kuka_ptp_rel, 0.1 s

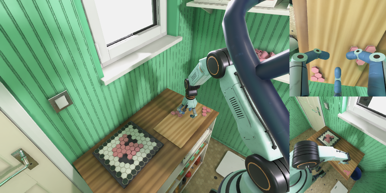R joints 32 43 96 7 36 -19, 432 -278 53, -1 1 -100, 95 -32 -1, 46, tips 0 -31 133, 27 15 132, -27 16 133. Torso joints 283. Base. Camera 79 403 872, 57 -50 -65, -71 -69 -9

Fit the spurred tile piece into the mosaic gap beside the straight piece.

PTP_REL {A1 2.35, A2 0.77, A3 -1.37, A4 0.22, A5 0.76, A6 -0.32}
GRIP(46.2)
